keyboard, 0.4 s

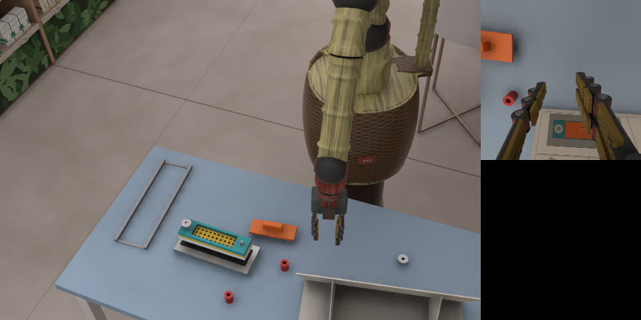R 131 1387 1015, -1 100 1, 99 1 -11, 46. Base. Camera 1489, -6 72 69, 100 8 0

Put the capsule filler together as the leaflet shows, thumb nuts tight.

> d95 f13 s15 q14
